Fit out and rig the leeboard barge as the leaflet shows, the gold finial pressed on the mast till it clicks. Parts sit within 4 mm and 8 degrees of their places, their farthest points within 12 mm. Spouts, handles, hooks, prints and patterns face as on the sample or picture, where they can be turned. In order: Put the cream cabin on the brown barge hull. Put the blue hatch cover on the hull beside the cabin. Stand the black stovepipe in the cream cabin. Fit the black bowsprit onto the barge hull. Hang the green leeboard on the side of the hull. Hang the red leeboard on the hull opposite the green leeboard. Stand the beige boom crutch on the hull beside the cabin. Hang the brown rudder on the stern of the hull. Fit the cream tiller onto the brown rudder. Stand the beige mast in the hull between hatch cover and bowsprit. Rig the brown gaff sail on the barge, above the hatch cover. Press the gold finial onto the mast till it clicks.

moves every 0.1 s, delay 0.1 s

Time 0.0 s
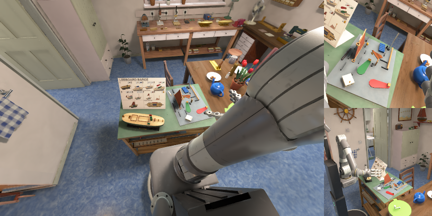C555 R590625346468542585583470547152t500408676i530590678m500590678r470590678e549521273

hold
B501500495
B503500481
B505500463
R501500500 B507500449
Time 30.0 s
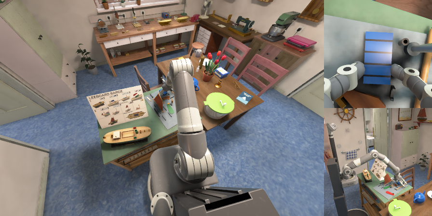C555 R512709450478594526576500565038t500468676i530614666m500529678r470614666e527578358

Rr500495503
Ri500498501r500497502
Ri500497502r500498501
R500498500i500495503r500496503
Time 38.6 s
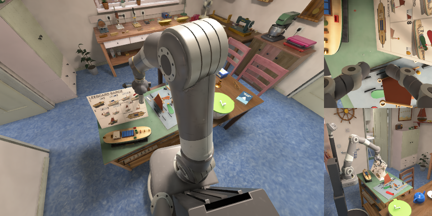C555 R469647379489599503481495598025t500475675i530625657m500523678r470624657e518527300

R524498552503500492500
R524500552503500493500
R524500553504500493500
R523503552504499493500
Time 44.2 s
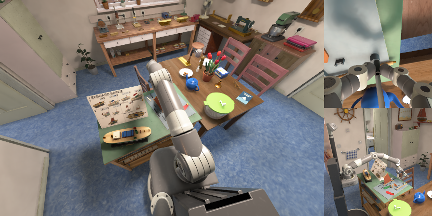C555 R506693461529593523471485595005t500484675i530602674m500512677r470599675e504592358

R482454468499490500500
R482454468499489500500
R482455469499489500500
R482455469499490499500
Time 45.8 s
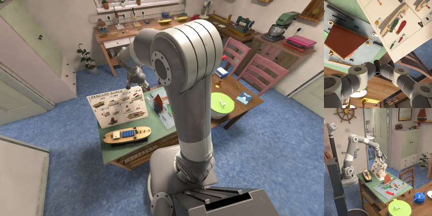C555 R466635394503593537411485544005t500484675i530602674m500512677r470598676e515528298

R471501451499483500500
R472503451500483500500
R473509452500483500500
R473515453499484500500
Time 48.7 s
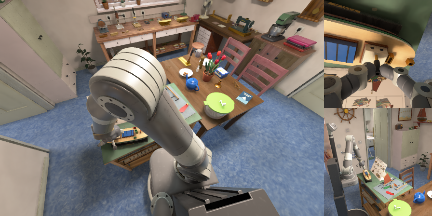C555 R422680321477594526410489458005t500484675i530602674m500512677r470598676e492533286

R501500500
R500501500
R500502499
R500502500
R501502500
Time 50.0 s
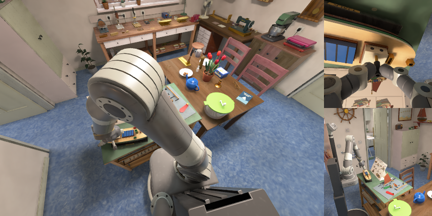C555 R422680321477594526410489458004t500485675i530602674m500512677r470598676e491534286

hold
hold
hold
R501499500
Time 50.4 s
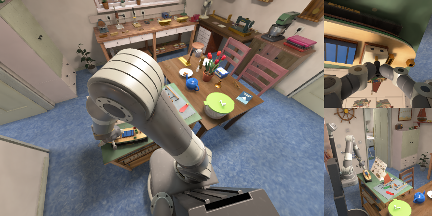C555 R422680321477594526410489458004t500485675i530602674m500512677r470598676e491534286

R501498500499501501500
R501499500498501503500
R502500500497500505500
R502500500497500505500
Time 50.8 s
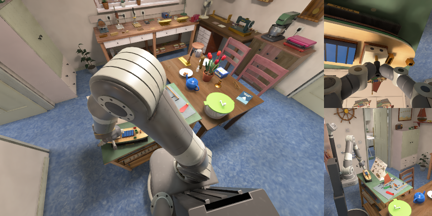C555 R422680321475594525410487459004t500485675i530602674m500512677r470598676e492533286

R501500500497500504500
R500501500
R501502501
R501502500
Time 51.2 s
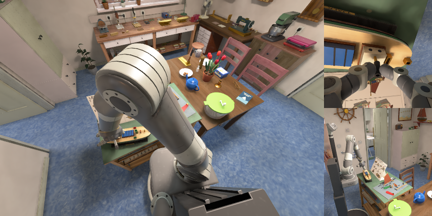C555 R423680321470593521411480459004t500485675i530602674m500512677r470598676e494533288

R500502500
R500502500
R500502500
R500502500
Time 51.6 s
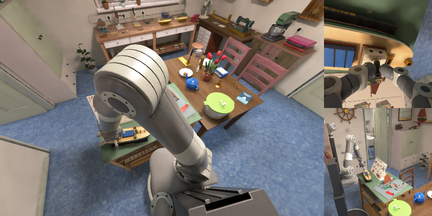C555 R423681321470593521411480459004t500485675i530602674m500512677r470598676e493533288

R500503500
R500504500
R500505500
R500506500
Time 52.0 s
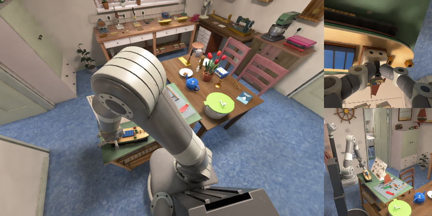C555 R423682321470593521411480459004t500485675i530602674m500512677r470598676e492534287

R500506501
hold
hold
hold
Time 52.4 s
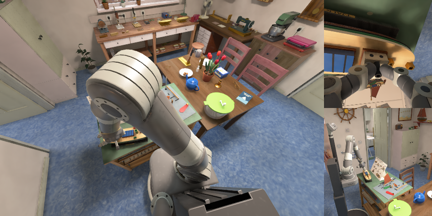C555 R423684321470593521411480459004t500485675i530602674m500512677r470598676e490535287

R500500500
hold
hold
hold
hold
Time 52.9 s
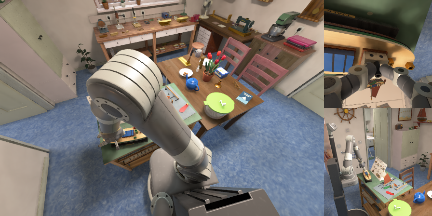C555 R423684320470593521411481459004t500485675i530602674m500512677r470598676e490534287

R500500500
hold
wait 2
Rt500507498i500504497m500489496
R500502501t500502499i500502499m500497499
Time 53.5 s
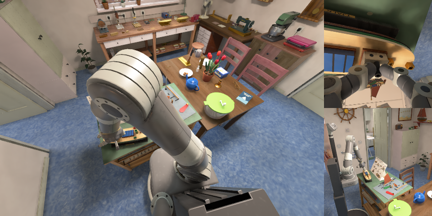C555 R423684320470593521411481459004t500485675i530602674m500512677r470598676e490534286

R500503502t500499500i500501500m500501500
Rt500497500m500502500
Rt500496500m500502499
Rt500494501i500502499m500504500r500502499
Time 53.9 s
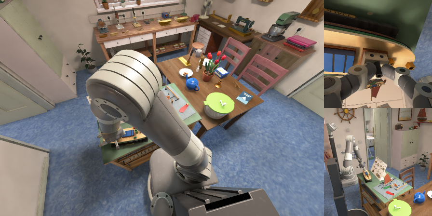C555 R423684321470593521411480459007t500485674i530602674m500515678r470598676e490535287

Rt500492501i500512492m500505500r500514492
Rt500490502m500505500r500515491
Rt500489502i500515488m500503500r500514491
Rt500489503i500510492r500509493
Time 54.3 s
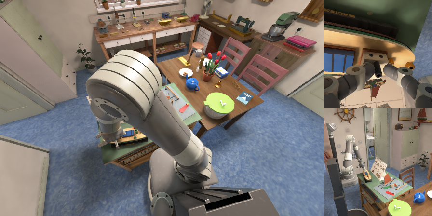C555 R423684321470593521411480459014t500482674i530609670m500520678r470608670e490535287

Rt500490503r500509492
Rt500490503r500510492
Rt500490504i500506495r500509493
hold
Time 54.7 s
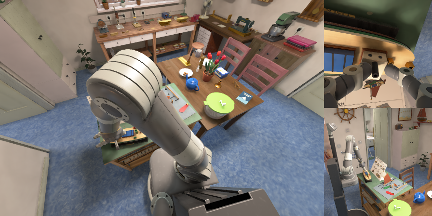C555 R422684321470593521411480459020t500478674i530614666m500521678r470619661e490534287

Rt500491504
hold
Ri500505496
hold
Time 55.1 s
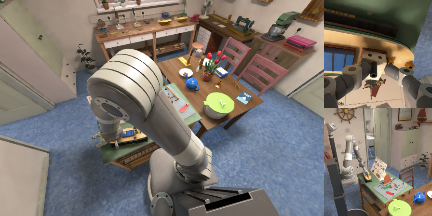C555 R422683321470593521411481459021t500476676i530615665m500521678r470624658e490534287

R501503502i500505496
R500501502i500505496
R500500501i500505496
R499498500i500505495
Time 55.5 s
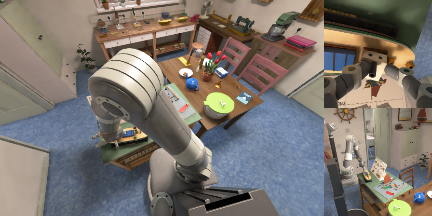C555 R423683321471593521411481460025t500473677i530620662m500521678r470624658e491534287

R500494499t500505499
R500492500t500507498
R501495501t500507498
Rt500505498
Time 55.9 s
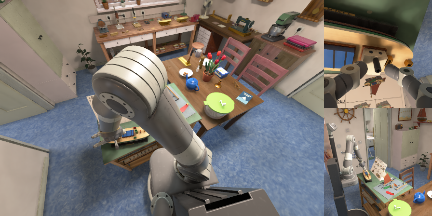C555 R423681321470593521411480459025t500472678i530624657m500521678r470624658e493533288

hold
hold
R500495500
R500491500
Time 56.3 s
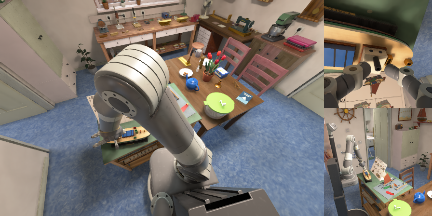C555 R423681321470593521411480459021t500477676i530624657m500521678r470624658e493533288

R500490500
R501491500
R500494500
hold
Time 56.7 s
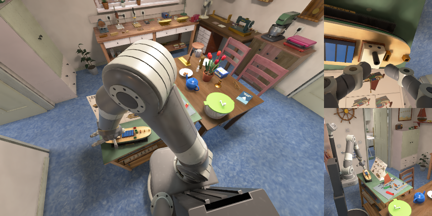C555 R423677321470593521411480459021t500477676i530624657m500521678r470624658e497531289

hold
hold
Rt500497502m500503502
Rt500480507m500520506
Rt500460507m500541506
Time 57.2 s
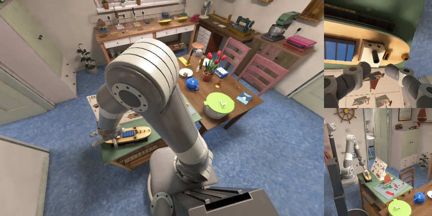C555 R423676321470593521411480459023t500476676i530624657m500522679r470624658e498531289

Rt500442501m500559500
Rt500448496m500553495
hold
Rt500481495
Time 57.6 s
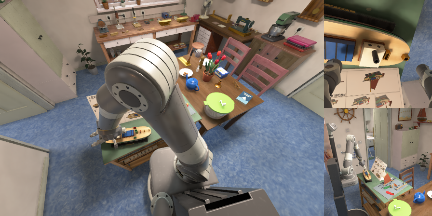C555 R423676321470593521411480459137t500421681i530624657m500582681r470624658e498531289

Rt500489496
Rt500493497
R501500501t500505498m500492499
R503500504t500511499m500488500
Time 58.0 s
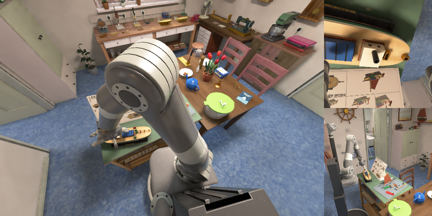C555 R423676321470593521411480459152t500408677i530624657m500590678r470624658e498531289

R506500509500500499500
R509500513500500498500t500509499m500490499
R512500518499499498500t500508499m500490499
R515500521499499498500t500508500m500489500
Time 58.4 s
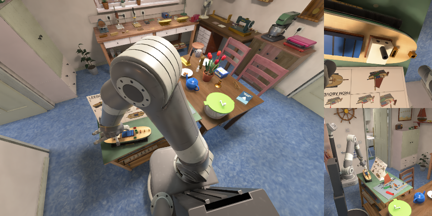C555 R426676325472594521411482459131t500421676i530624657m500575678r470624658e499531291

R518500525499499497500t500507500m500488500
R518500525500499497500t500507500m500488500
R518500526500499497500t500507500m500488500
R519499526499499497500t500507500m500488500
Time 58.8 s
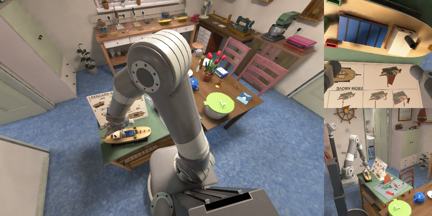C555 R434677336475595520411486457109t500429676i530624657m500561678r470624658e504531299

R519499526499499497500t500508500m500488500
R520500525500499497500t500509500m500488497
R521500523500499497500t500509499m500488491
R523500522499499497500t500510500m500488486
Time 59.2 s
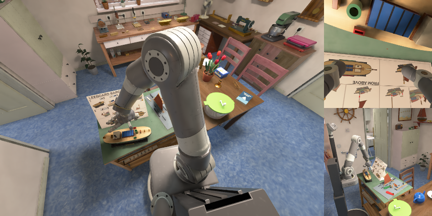C555 R442676347479596518411489456086t500437676i530624657m500547677r470624658e510532306

R524500521499499497500t500510500m500488485
R525500520500499497500t500510500m500489490
R525500517500499497500t500510495m500489495
R527500516500500497500t500512490m500491499
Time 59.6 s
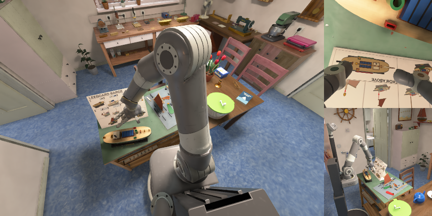C555 R453676356483597517411493454061t500448676i530624657m500532661r470624658e516532311

R528500516500500497500t500512485m500488499
R528500514499499497500t500513486m500495500
R529500512499499497500t500511490m500495500
R530500511500499497500t500508495m500497500
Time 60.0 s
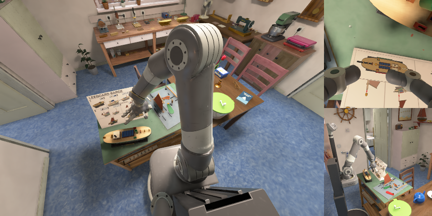C555 R466676363487598516412496453035t500464661i530624657m500521660r470624658e522532313

R529499510500499497500t500506499
R529499510500499497500t500505500
R530501510500499497500t500506501
R531503509500500497500t500506500
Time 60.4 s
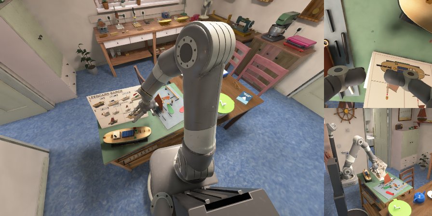C555 R479676367491598516412500452025t500471658i530624657m500519660r470624658e528531313

R530506508499500497500t500505500
R528510508499499497500t500505500
R525515508500499497500t500500499m500499500
R522520507t500502499i500498502m500494498r500499500
